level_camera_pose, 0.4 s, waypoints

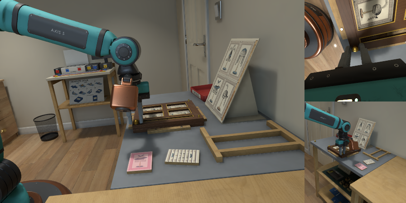R -82 251 654, 0 100 0, 100 0 2, 25. Camera 293, -3 28 96, 99 11 0
R479563413500600500600500502025

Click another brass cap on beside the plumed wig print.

R479557416500600500600500502030
